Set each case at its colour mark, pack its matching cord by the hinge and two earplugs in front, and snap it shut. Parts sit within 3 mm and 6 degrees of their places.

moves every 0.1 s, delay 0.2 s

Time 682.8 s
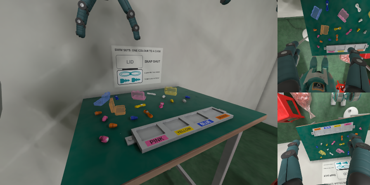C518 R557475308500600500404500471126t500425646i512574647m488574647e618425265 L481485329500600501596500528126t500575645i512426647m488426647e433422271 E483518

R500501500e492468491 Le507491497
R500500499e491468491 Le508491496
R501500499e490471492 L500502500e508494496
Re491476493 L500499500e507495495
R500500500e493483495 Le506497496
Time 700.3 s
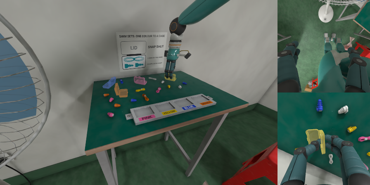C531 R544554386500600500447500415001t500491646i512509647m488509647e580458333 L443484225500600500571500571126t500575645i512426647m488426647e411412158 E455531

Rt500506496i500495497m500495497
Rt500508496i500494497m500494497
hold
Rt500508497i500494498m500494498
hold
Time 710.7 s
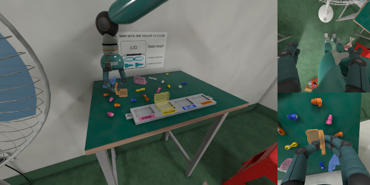C531 R473554349500600500400500491000t500492645i512507646m488507646e539463337 L443484225500600500571500571126t500575645i512426647m488426647e410412158 E455531

hold
R500492500
R501483500
R506472500500502500500e510481499
R513465499500506500500e518475499
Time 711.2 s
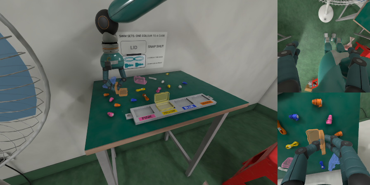C531 R474551349500600500400500491000t500493645i512507646m488508646e540462337 L443484225500600500571500571126t500575645i512426647m488426647e411412158 E455531

R528460499500513500500
R543465497500519499500
R552473498500523500500
R558484497500525500500
R560491497500527500500
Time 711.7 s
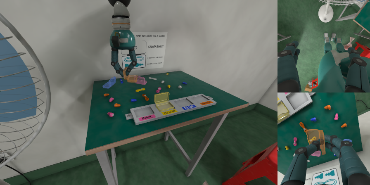C531 R488533348500600501401499512000t500493645i512507646m488508646e554451337 L443484225500600500571500571126t500575645i512426647m488426647e411412158 E455531

R560492497500527500500
R561493497499527500500
R561493497499527500500
R560492497500527499500
R560493496500527499500
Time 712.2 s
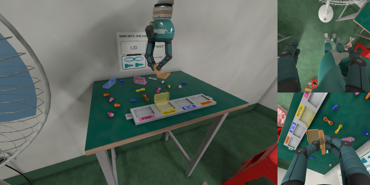C531 R520529346499600500419499559000t500493645i512507646m488508646e585446329 L443484225500600500571500571126t500575645i512426647m488426647e411412158 E455531

R560498496500526500500
R559507497500526500500
R551523497500522499500e526503473
R539538497500517499500e513504486
R522541499500510500500e501503500
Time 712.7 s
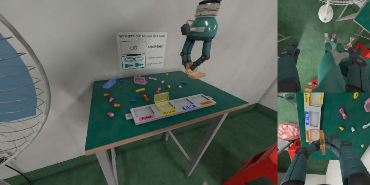C531 R552529344499600501457499590000t500493645i512507646m488508646e611445310 L443484225500600500571500571126t500575645i512426647m488426647e411412158 E455531

R509535500
R501519500
hold
hold
hold
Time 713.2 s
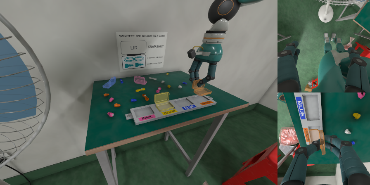C531 R560545344500600500468499595000t500493645i512507646m488508646e612446309 L443484225500600500571500571126t500575645i512426647m488426647e411412158 E455531

hold
hold
R498507501
R497513502499500500500
R498514501
R499511500
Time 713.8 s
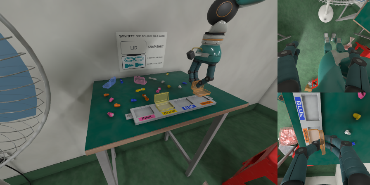C531 R560547344499600501468499595000t500493645i512507646m488508646e612446309 L443484225500600500571500571126t500575645i512426647m488426647e411412159 E455531

R500508500
R500505500
hold
hold
hold
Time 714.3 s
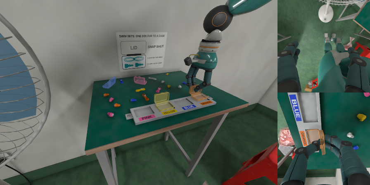C531 R559552344500600500468500595000t500493645i512507646m488508646e609447313 L443484225500600500571500571126t500575645i512426647m488426647e411412158 E455531

R500500500t500504498i500497499m500497499
Rt500499500i500499500m500499500
Rt500498500i500502500m500502500
Rt500498500i500503500m500503500
Rt500497500i500504500m500504500
Rt500492500i500508500m500508500
Rt500489500i500510500m500510500
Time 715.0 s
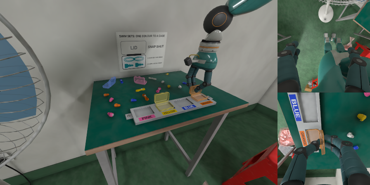C531 R559552344500600500468500595002t500490645i512509646m488509647e608447313 L443484225500600500571500571126t500575645i512426647m488426647e411412158 E455531

hold
Ri500505500
hold
hold
Ri500501500
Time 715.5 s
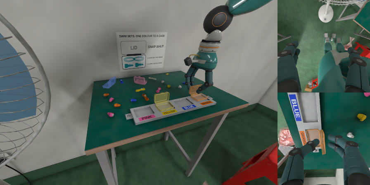C531 R559552344500600500468500595024t500479645i512519646m488520647e608447313 L443484225500600500571500571126t500575645i512426647m488426647e411412158 E455531

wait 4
R500498500
R500494500
R500489500
R500486500
R499479501500499500500
R496470502500496500500
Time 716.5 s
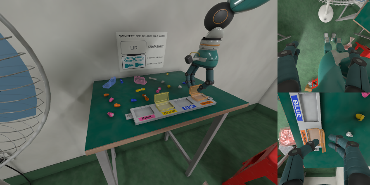C531 R559550344500600500468500595025t500479645i512520647m488520647e610446312 L443484225500600500571500571126t500575645i512426647m488426647e411412158 E455531

R488470506500486500500
R475479512500471499500
R465489516499461499500
R461496518499457500500
R461500518500456500500
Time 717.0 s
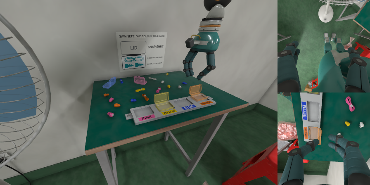C531 R554536347500600500448500585025t500479645i512520647m488520647e610445311 L443484225500600500571500571126t500575645i512426647m488426647e410412159 E455531

R462501517500456500500
R463502516500456500500e465501522
R463502517500456500500e464500521
R462502518500456500500e463502519
R463503517500456500500e464504517
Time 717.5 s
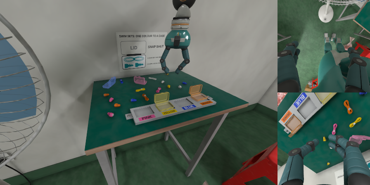C531 R534536356500600499402500521025t500479645i512520647m488520647e593447325 L443484225500600500571500571126t500575645i512426647m488426647e411412158 E455531

R462502517500456501500
R463503517500456500500
R463506517500456500500
R462509516500456500500
R468513514500462500500
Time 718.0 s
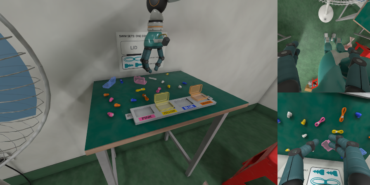C531 R513537366500600500418500443025t500479645i512520647m488520647e573449334 L443484225500600500571500571126t500575645i512426647m488426647e411412158 E455531

R477517510500472500500e473513505
R487515506500483500500e482508502
R495507503
hold
hold
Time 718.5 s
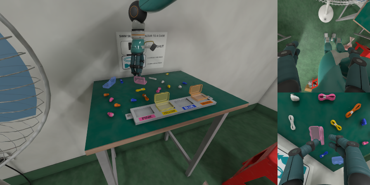C531 R499543372501600499464499407025t500479645i512520647m488520647e557456338 L443484225500600500571500571126t500575645i512426647m488426647e411412158 E455531

R500500500
R501501500501501501500
R503503500501502501500
R505507500501503500500
R503510499
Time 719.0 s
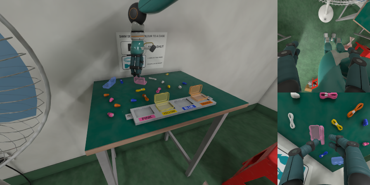C531 R498544372500600500465500406025t500479645i512520647m488520647e557457337 L443484225500600500571500571126t500575645i512426647m488426647e411412158 E455531

R500514499
R499517500
R500516500
R500512500
R500507500
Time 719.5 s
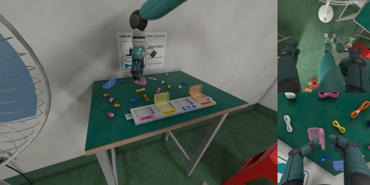C531 R499550372500600501462501407025t500479645i512520647m488520647e557459338 L443484225500600500571500571126t500575645i512426647m488426647e411412158 E455531

R500503500
hold
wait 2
Rt500505500i500495500m500495500
hold
Rt500505500i500495500m500495500
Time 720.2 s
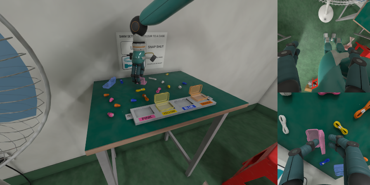C531 R499554372500600501462501407025t500479645i512520647m488520647e556461338 L443484225500600500571500571126t500575645i512426647m488426647e411412158 E455531

Rt500505500i500495500m500495500
Rt500505500i500495500m500495500
Rt500505500i500495500m500495500
Rt500505500i500495500m500495500
Rt500505500i500495500m500495500
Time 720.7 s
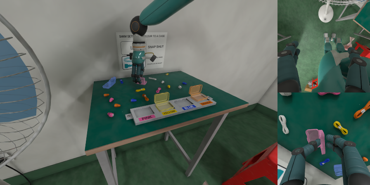C531 R499554372500600501462501407012t500486645i512514647m488514647e556461338 L443484225500600500571500571126t500575645i512426647m488426647e411412158 E455531

Rt500505500i500495500m500495500
Rt500502500i500497500m500497500
Rt500503498i500498498m500497498
Rt500506496i500495497m500495497
Rt500508496i500494497m500494497
